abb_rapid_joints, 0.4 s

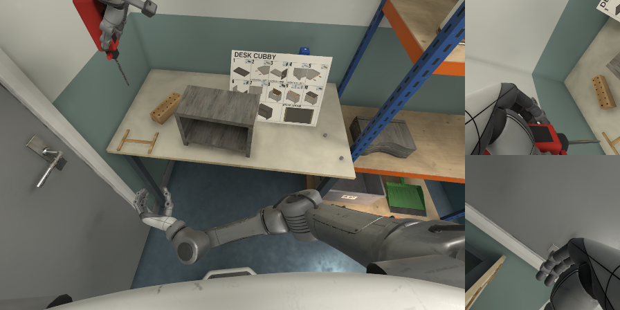R joints 34 2 -101 65 -77 -56 39, 449 229 894, 99 12 0, -12 99 0, 46, tips 14 20 134, 25 81 136, 7 82 135, -11 82 131. L joints 120 57 -110 97 -106 75 -130, 661 238 1305, 1 53 -85, -100 5 2, 35, tips 14 -24 134, 25 -76 136, 7 -76 135, -11 -75 131. Torso joints 887. Base. Head -5 56. Camera 124 -7 1574, 56 -5 -83, -9 -100 0
T_ROB_R: MoveAbsJ [34.1,1.9,-100.7,65.0,-77.3,-55.7,38.6], vmax, fine, tool0;
T_ROB_R: g_MoveTo 45.8;
T_ROB_R: Set_thumb [13.5,19.7,133.9];
T_ROB_R: Set_index [25.1,81.5,135.6];
T_ROB_R: Set_middle [6.8,81.9,135.2];
T_ROB_R: Set_ring [-11.3,82.2,131.4];
T_ROB_L: MoveAbsJ [119.5,56.9,-109.8,96.6,-105.5,74.7,-129.5], vmax, fine, tool0;
T_ROB_L: g_MoveTo 35.3;
T_ROB_L: Set_thumb [14.3,-24.1,133.6];
T_ROB_L: Set_index [24.9,-75.7,135.7];
T_ROB_L: Set_middle [6.6,-75.6,134.7];
T_ROB_L: Set_ring [-10.7,-75.2,131.1];
Set_torso [887.3];
Set_base [0.0,0.0,0.0];
Set_head [-5.1,55.9];

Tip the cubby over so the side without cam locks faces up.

T_ROB_R: MoveAbsJ [34.2,2.0,-100.6,64.8,-77.3,-55.6,39.0], vmax, fine, tool0;
T_ROB_R: g_MoveTo 45.7;
T_ROB_R: Set_thumb [13.7,19.8,133.9];
T_ROB_R: Set_index [25.1,81.4,135.6];
T_ROB_R: Set_ring [-11.3,82.6,131.4];
T_ROB_L: MoveAbsJ [119.4,56.5,-109.7,96.0,-105.4,74.6,-129.9], vmax, fine, tool0;
T_ROB_L: g_MoveTo 20.3;
T_ROB_L: Set_thumb [30.3,-75.1,108.6];
T_ROB_L: Set_index [21.8,-44.7,123.7];
T_ROB_L: Set_middle [6.4,-59.7,127.8];
T_ROB_L: Set_ring [-11.1,-66.2,128.3];
Set_base [46.9,57.4,-8.3];
